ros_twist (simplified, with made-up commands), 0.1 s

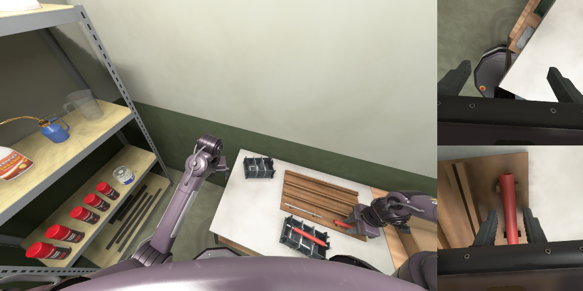R 247 -594 726, -1 0 -100, -90 44 1, 36. L 444 1 883, 0 0 -100, 0 -100 0, 110. Base. Camera 132 -9 1451, 65 -4 -76, -6 -100 0

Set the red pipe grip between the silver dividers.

right_twist: {linear: {x: 0.000, y: 0.000, z: 0.000}, angular: {x: 0.00, y: 0.00, z: 0.00}}
right_gripper: {position: 0.036}
left_twist: {linear: {x: 0.000, y: 0.000, z: 0.000}, angular: {x: 0.00, y: 0.00, z: 0.00}}
left_gripper: {position: 0.110}
cmd_vel: {linear: {x: 0.000, y: 0.000}, angular: {z: 0.00}}
